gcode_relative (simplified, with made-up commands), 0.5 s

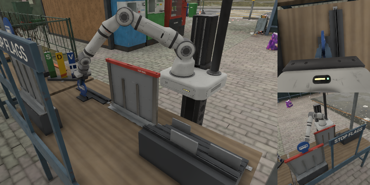R 522 -537 867, 4 -43 -90, -100 -8 -1, 8. Base. Camera 997 616 1415, -59 -66 -48, -74 68 -3

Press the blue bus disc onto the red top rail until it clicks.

G91 G1 X-0.1 Y2.0 Z39.6 A0.0 B0.0 C0.0 S0.4
